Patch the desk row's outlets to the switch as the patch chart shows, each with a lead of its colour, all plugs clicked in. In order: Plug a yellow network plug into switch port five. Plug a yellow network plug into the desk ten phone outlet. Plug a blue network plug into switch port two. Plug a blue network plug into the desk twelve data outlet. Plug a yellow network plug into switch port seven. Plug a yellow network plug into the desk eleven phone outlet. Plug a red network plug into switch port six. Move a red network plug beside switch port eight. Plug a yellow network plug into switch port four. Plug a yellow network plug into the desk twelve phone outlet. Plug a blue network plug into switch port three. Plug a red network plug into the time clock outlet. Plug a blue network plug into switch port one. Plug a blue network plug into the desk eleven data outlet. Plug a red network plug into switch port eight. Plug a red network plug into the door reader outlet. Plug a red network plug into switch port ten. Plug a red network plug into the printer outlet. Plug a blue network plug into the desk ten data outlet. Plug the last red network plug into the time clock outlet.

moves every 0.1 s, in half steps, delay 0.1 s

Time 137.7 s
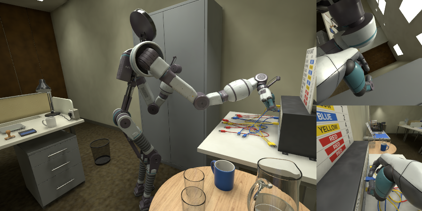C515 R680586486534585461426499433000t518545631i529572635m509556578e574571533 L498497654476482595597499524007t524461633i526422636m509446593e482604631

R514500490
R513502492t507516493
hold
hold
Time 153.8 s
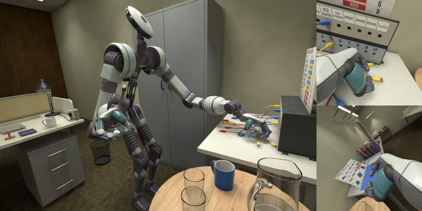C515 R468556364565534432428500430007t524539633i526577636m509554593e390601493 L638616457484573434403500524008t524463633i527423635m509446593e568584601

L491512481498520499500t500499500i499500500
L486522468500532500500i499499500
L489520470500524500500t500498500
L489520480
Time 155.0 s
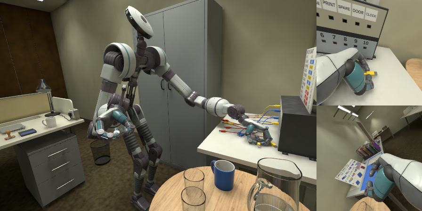C515 R468556364565534432428500430007t524539633i526577636m509554593e390601493 L634622450473573437408500540002t525458633i527426635m509446592e573580597

Lt502481490i504518490
Lt502485493i503514493m500500496
Lt501489495i502511495m500500496
Lt500492497i501508497m500500496
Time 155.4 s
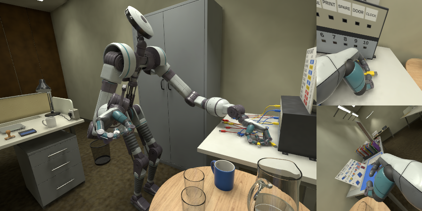C515 R468556364565534432428500430007t524539633i526577636m509554593e390601493 L634622450473573437408500540000t525457633i528428635m509446587e573580597

Lm500500496
Lt501491496i502509496m500500496
Lt501490495i502510495m500500496
Lt501488494i502512493m500500497
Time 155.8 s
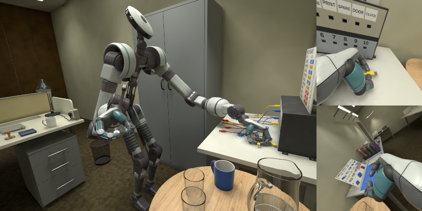C515 R468556364565534432428500430007t524539633i526577636m509554593e390601493 L634622450473573437408500540000t525457633i527428635m509446582e573580597

Lt500492496i501508495m500499497
Lt501490495i502510495
Lt501488494i502512494m500498499
Lt502486494i503513493
Lt502484492i503515491
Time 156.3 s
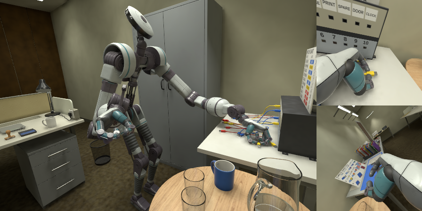C515 R468556364565534432428500430007t524539633i526577636m509554593e390601493 L634622450473573437408500540001t525457633i527428635m509444579e573580597

L500496500t502481490i503518489
L500474503t501485493i502515492m500500499
L503450507500496500500t501489495i501511494m500500498
L504432515500480500500t501493497i500508496e491508513
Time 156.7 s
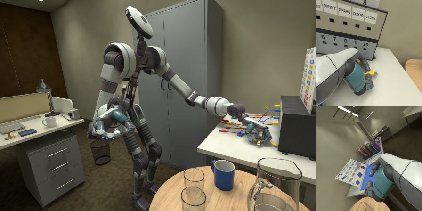C515 R468556364565534432428500430007t524539633i526577636m509554593e390601493 L634616450474573437408500539001t524457633i527427635m509444578e573580599

L503430524500464500500
L507438532500454500500t502490495i502510494m500500501
L510452534500448500500t501488494i501512493
L513466534500446500500t502486493i502513492
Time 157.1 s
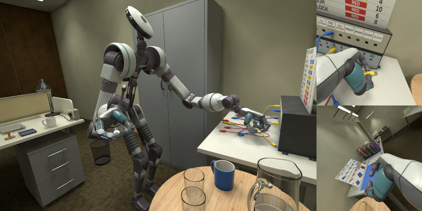C515 R468556364565534432428500430007t524539633i526577636m509554593e390601493 L637603457495573432400500508001t524457633i527428635m509444578e564587598

L516474533501446498500t502484492i503515491e445534459
L519480535501446498500t503482491i504517490e453526455
L519486535501444498500t503481490e455522449
L519494535503444500500e469512449
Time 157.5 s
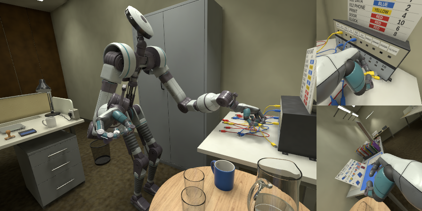C515 R468556364565534432428500430007t524539633i526577636m509554593e390601493 L642598465522573435405500468001t524457633i527428635m509444578e553594590

L523496533502444501500e501494460
L529504532502446501500e526478469
L533514530503446500500e526476462
L538520526503446500500e530470453
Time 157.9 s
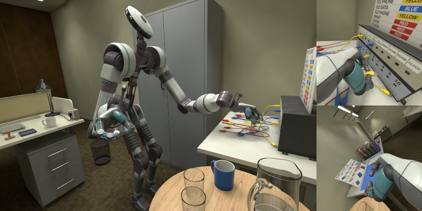C515 R468556364565534432428500431007t524539633i526577636m509554593e390601493 L649598473546573449425500433001t524457633i527428635m509444578e556591582

L541530519502448501500e527470441
L548532504502458501500e516470431
L547536492502470501500e510470429
L541524483503482500500e513472443
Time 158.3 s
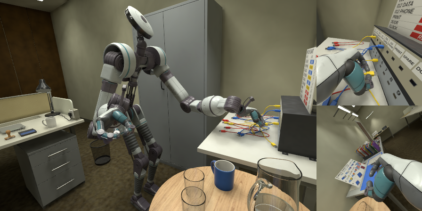C515 R468556364565534432428500431007t524539633i526577636m509554593e390601493 L660605475559573465449500414001t524457633i527428635m509444578e560585569

L533514481
L518506488
hold
Lt502483491i503516490
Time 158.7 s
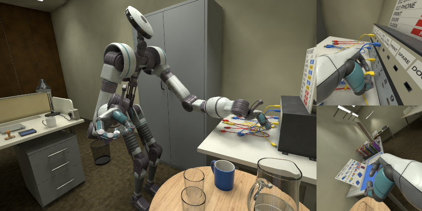C515 R468556364565534432428500431007t524539633i526577636m509554593e390601493 L664607473560573468452501412001t524457633i527428635m509444578e562582564

Lt502487494i502513493m500500499
Lt502491496i502509495
Lt502492496i502508496
L500502500t501492496
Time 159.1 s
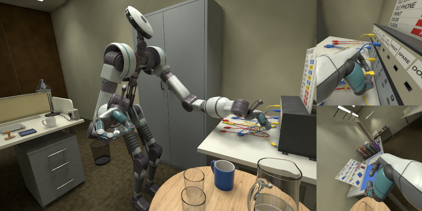C515 R468556364565534432428500431007t524539633i526577636m509554593e390601493 L664607473560573468452501412001t525457633i527428635m509444577e562582564

Lm500500501
hold
hold
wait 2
L502500497502498504500
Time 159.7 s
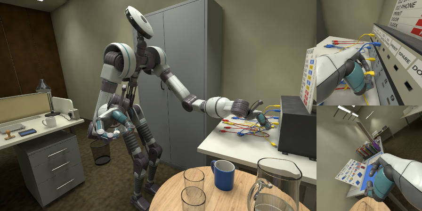C515 R468556364565534432428500430007t524539633i526577636m509554593e390601493 L664607473560573468452501412001t524457633i528428635m509444578e561582564

L506500495504496508500
L510498492508494510500
L510500492507496507500
L509500491
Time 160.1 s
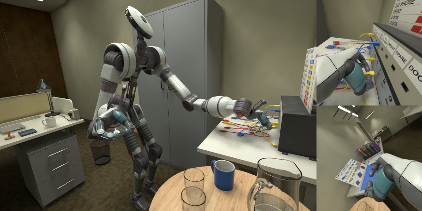C515 R468556364565534432428500431007t524539633i526577636m509554593e390601493 L665607472557578473455502411001t524457633i528428635m509444578e563578558

L509500494
L508500496
hold
Lt502490496i501510495
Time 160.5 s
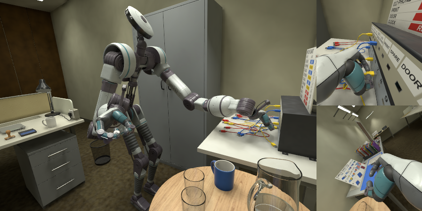C515 R468556364565534432428500431007t524539633i526577636m509554593e390602493 L667607471556578473455502411001t524457633i528428635m509444578e564577557

L501500498t502488495i501512494
Lt502486493i502514492
L501500498500498503500t503483492i503516491
L501498498502498504500t503481490i504518489
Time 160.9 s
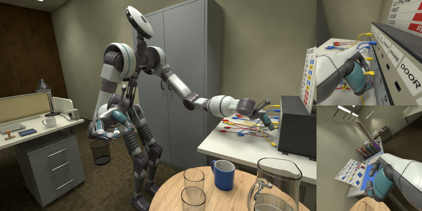C515 R468556364565534432428500430007t524539633i526577636m509554593e390602493 L667607471556578473455502411001t524457633i527428635m509444578e564576556

L502498497502498504500t503483492i503516491
L506500495t503482491i503517490
L509500491t503484492i503515491
L510500492t503483491i501517490
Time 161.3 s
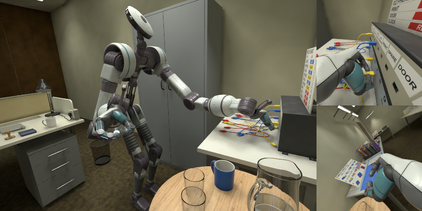C515 R468556364565534432428500431007t524539633i526577636m509554593e390602493 L667607470555580475456502410000t524456633i534428635m509444578e564575555

L510500492t505483491i497517490
L509504494
L510504492
L511502491t507481490
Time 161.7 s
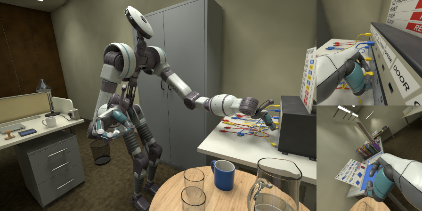C515 R467556364565534432428500431007t524539633i526577636m509554593e390602493 L668607469555580475456502410001t521457633i527428635m509444578e565574553

L511502491
hold
hold
hold
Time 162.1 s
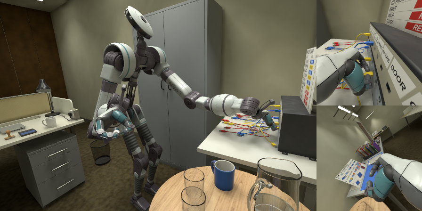C515 R468556364565534432428500430007t524539633i526577636m509554593e390601493 L669607469555580475456502410001t522457633i527428635m509444578e565573552

Lt506482491i503517490
L502502497t503491496i502509496
L501502498t499501500i496500500
Lt499502500i492498500
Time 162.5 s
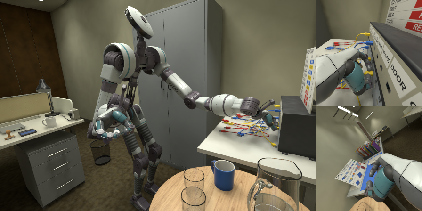C515 R468556364565534432428500430007t524539633i526577636m509554593e390601493 L669607469555580475456502410000t522456632i532428636m509444578e565573552

Lt500502500
Lt500502500i499499499
Lt500502500
L497496500t500502500i499499499
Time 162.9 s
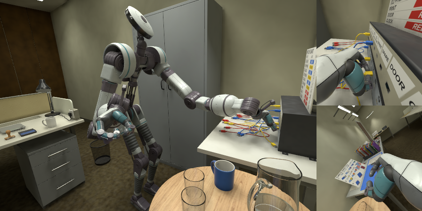C515 R468556364565534432428500431007t524539633i526577636m509554593e390602493 L669607469555580475456502410004t521459632i527425635m509444578e565573552

L489478502i500499500
L477460501500502500500t501500500
L462456478500510497500i500499500m500500502e496510512
L452468454497520493500t501501500i500498500m500501506e489514512
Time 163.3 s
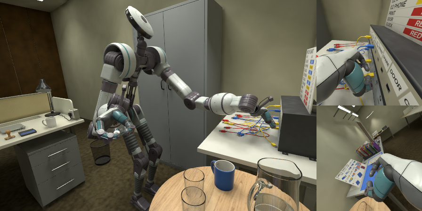C515 R468556364565534432428500430007t524539633i526577636m509554593e390601493 L665600467555579472453502412006t522460632i526424635m509444579e564575555

L450496443494530491500t501505501i499495500m500502509e482524522
L458518441491538491500t501507501i499493500m500502509
L465538446491542491500t501506501m500500507
L469548454489540492500m500500505
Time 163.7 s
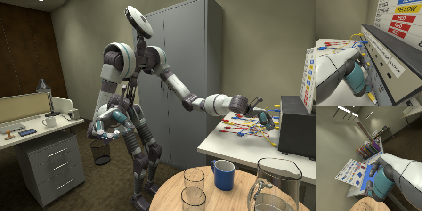C515 R468556364565534433428500430007t524539633i526577636m509554593e390601493 L655602454550574455432502427014t523466633i526417635m509446589e561580560

L472556466490534493500
L480556476492526494500e492520536
L490550486e495512521
L498540496e495508507
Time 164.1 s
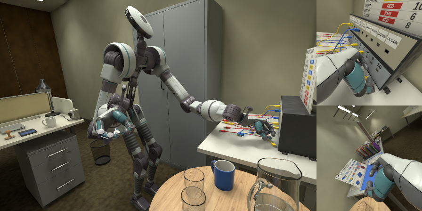C515 R468556364565534432428500430007t524539633i526577636m509554593e390601493 L650613447543570443420501440016t524467634i525416635m509446592e558585566

L498524499m500500501
hold
L500500500
hold
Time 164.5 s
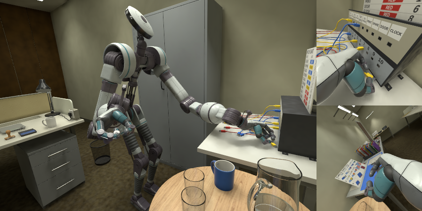C515 R468556364565534432428500430007t524539633i526577636m509554593e390601493 L650617447543570443420501440016t524467634i525416635m509446593e558585567

hold
hold
L507508497
L511516498
L508520499
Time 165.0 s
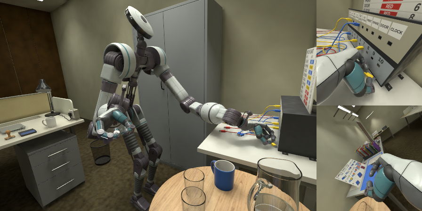C515 R468556364565534432428500431007t524539633i526577636m509554593e390601493 L651618447543570443420501441016t524467634i525416635m509446593e558585566

L501520498t500498500i500502500
L494512498t501495500i501505500
L487504498
L482504497t500497500i500504500
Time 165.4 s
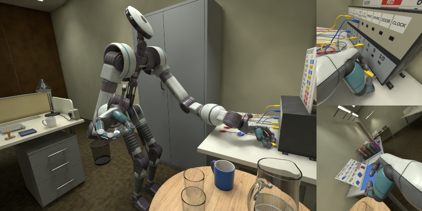C515 R468556364565534432428500430007t524539633i526577636m509554593e390601493 L650621446543570443420501441010t524464634i526420635m509446593e557585565

L485504497i500499500
L491502496t500499500i500499500
L494502498t500500499i501504499m500500499
Lm500500497
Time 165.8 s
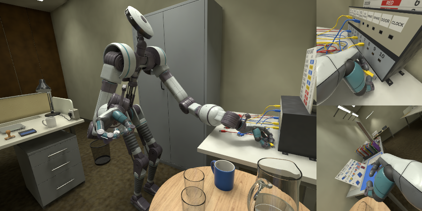C515 R468556364565534432428500430007t524539633i526577636m509554593e390601493 L648621446543570443420501441009t524462633i526420635m509446593e556586565

Lt500499499i500506499
Lm500500497
Li501504499m500500497
L498502499t501498499
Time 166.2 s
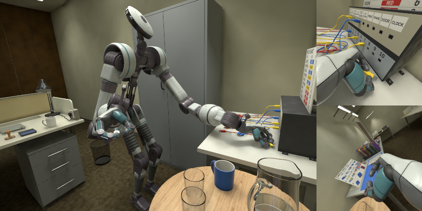C515 R468556364565534432428500430007t524539633i526577636m509554593e390601493 L647621446543570443420501441007t524462633i526424635m509446589e556586566

L493502503t500498500i500502499m500499500
L488502506t500499500i500499499m500500503
L484502509t500501501i500497500m500500505
L486502510499504502500m500500503
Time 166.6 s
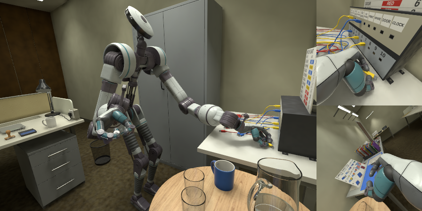C515 R468556364565534432428500430007t524539633i526577636m509554593e390601493 L645621447543570443420501441007t524461633i527422635m509446591e554588567

L494502505499516502500i500499501m500499503e512502535
L502502504500528500500i499500500e526498550
L507502505502534501500i499500500m500499503
L508502503500538503500
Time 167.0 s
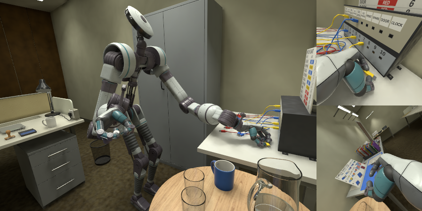C515 R468556364565534433428500430007t524539633i526577636m509554593e390601493 L644621448532571437411501455009t524463633i526420635m508446593e558588576

L507500500499538502500i500501500
L506502502499538502500
L506502502500538503500t500499500m500499500e546474549
L507500500500536503500
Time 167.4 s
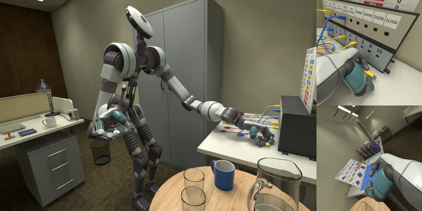C515 R468556364565534432428500430007t524539633i526577636m509554593e390601493 L644621448513572431402500481010t524463633i526420636m508446594e566584586

L504500501499522502500i500502500
L502500501i500502499
hold
Li500502499
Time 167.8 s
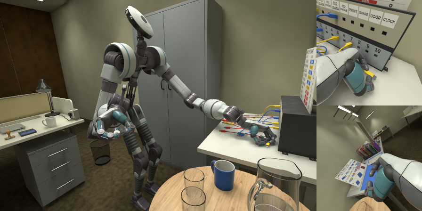C515 R468556364565534432428500430007t524539633i526577636m509554593e390601493 L644621448507572430400500491009t524462633i526420635m508445594e569582589

hold
L500502500t500500499
L491502506t500498499i500503499m500500498
L480502515t501497498i501504498m500501496
L473502521t501496499i501505498
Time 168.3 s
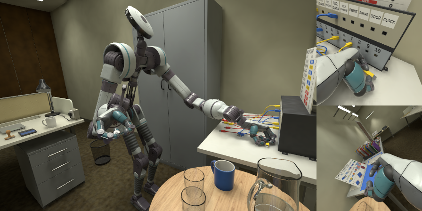C515 R468556364565534432428500430007t524539633i526577636m509554593e390601493 L643621449506571430400500491008t524462633i526421635m508445592e569583592

L471500521t501496499m500500496
L480492515t500499500i500502500m500500496e501502523
L493482507t500499500i500502500m500500496e510494514
L500476500500502500500t500498500i500502500m500500496e509492504
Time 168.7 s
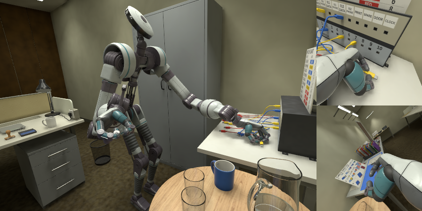C515 R468556364565534432428500430007t524539633i526577636m509554593e390601493 L638620452507571430400500491003t525459632i527424634m508446587e568584596

L501482498t500502501i500498501m500500507
L504490501500512500500m500499508
L503496502500516500500m500499507
hold
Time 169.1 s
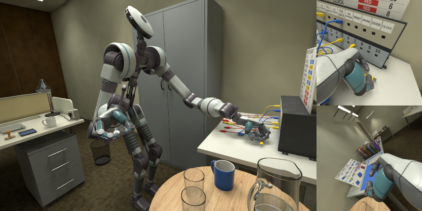C515 R468556364565534432428500430007t524539633i526577636m509554593e390601493 L638616452503572430400500496005t525460633i527423635m508446592e571582598

hold
L500500500
L500500500500502500500
L503502500500514500500
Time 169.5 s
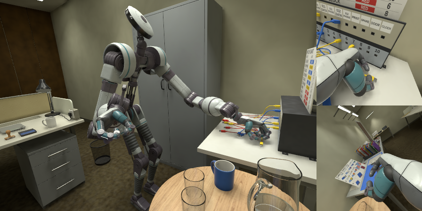C515 R468556364565534432428500431007t524539633i526577636m509554593e390601493 L638616452501571430400500499006t525461633i527423635m508445593e571581599

L507504497500524500500
L508506499500528500500
L508506499500530500500
L507506500502530501500
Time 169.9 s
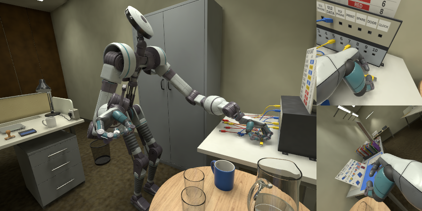C515 R468556364565534432428500431007t524539633i526577636m509554593e390601493 L639617452489572431401500516006t525461633i527423635m508445593e579574602

L506506499502526501500
L502512494500516500500
L499518492
L495518494
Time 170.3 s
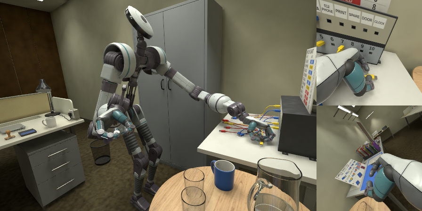C515 R468556364565534432428500431007t524539633i526577636m509554593e390601493 L639620451479572434405500530006t525461633i527423635m508445593e584569602

L498510496
hold
hold
Lt500497500i500502500
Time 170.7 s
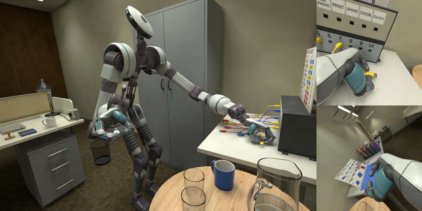C515 R468556364565534432428500431007t524539633i526577636m509554593e390601493 L639621450479572434405500531006t525461633i527423635m508445593e583570601

Lt499494500i500505500
hold
Lt500501500i500502500
L500502500t501494496i501507496m500500498
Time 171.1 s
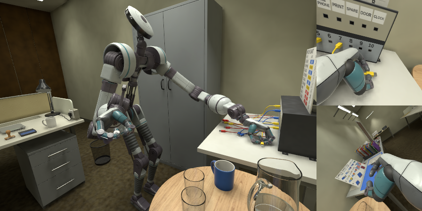C515 R468556364565534432428500430007t524539633i526577636m509554593e390601493 L639621450479572434405500531001t524457634i527425636m509445593e583570601

Lt502486492i503514492m500501496e504494501
Lt503480490i504518490
Lm500500496
Lm500500496
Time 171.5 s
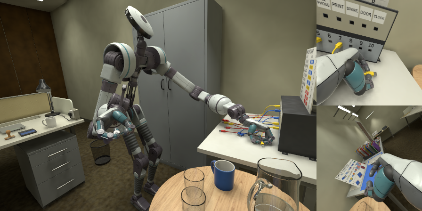C515 R468556364565534432428500430007t524539633i526577636m509554593e390601493 L639622450479572434405500531000t525457633i527427635m509446589e584569601

Lm500500496
Lm500500496
Lt501487493i502513493m500500498
L498502499t500496498i500504498m500500501
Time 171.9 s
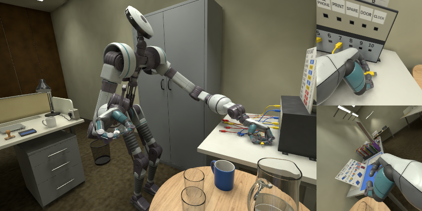C515 R468556364565534432428500430007t524539633i526577636m509554593e390601493 L639622450479572434405500531000t525456633i527427635m509446584e584569601

L498504499t500501500i500499500m500500503
hold
Lt500501500i500499500m500500501
Lt500501500i500499500
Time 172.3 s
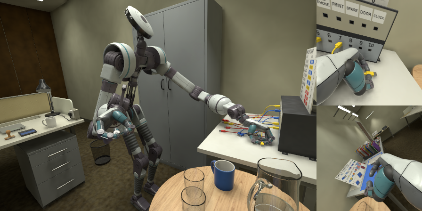C515 R468556364565534432428500430007t524539633i526577636m509554593e390601493 L639622450479572434405500531002t525458633i527425635m509446586e584569601

Lt500502500
Lt500497499i501503499m500500506
Lt500492497i501508497m500500503
L501502498t500490497i501509496m500499497
Lm500500496
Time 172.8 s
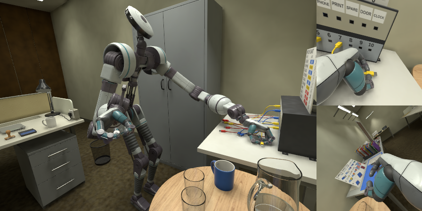C515 R468556364565534432428500430007t524539633i526577636m509554593e390601493 L639622450479572434405500531000t525456632i527426635m509446589e584569601

Lt501491496i502509496m500500496
Lt501489495i502511495m500500496
Lt501487494i502512494
Lt501484492i503515492m500500496
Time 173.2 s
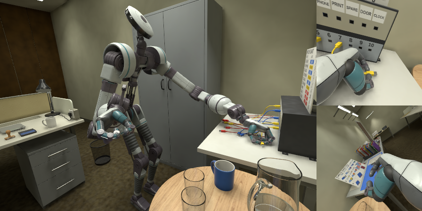C515 R468556364565534432428500430007t524539633i526577636m509554593e390601493 L639622450479572434405500531000t525456633i527426635m509446583e584569601

L500502500t502483491i504517491m500499497
Lt502482490i504518490m500499497
Lt501481490i500518490m500499498
Lt502481490
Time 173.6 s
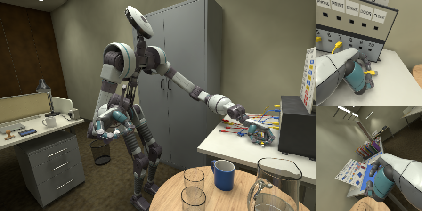C515 R468556364565534432428500430007t524539633i526577636m509554593e390601493 L639622450479572434405500531000t525455633i538428635m509445579e584569601

Li492515492
hold
Li498518490
hold
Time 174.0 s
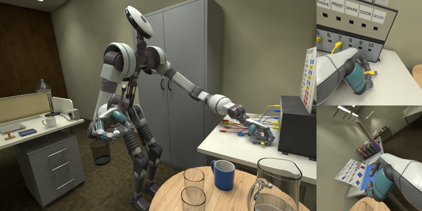C515 R468556364565534432428500430007t524539633i526577636m509554593e390601493 L639622450479572434405500531000t524455633i526426636m509444579e584569601

hold
Le483520496
Le465538490
L500504500e456546486
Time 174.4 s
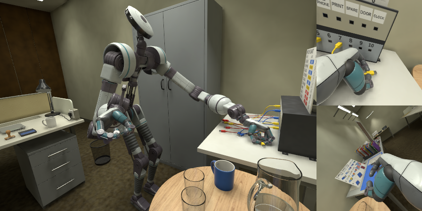C515 R468556364565534432428500430007t524539633i526577636m509554593e390601493 L639622450479572434405500531000t524455633i526426636m509444579e580573600

Le452548481
Le450548477
Le448546473
Le447542471
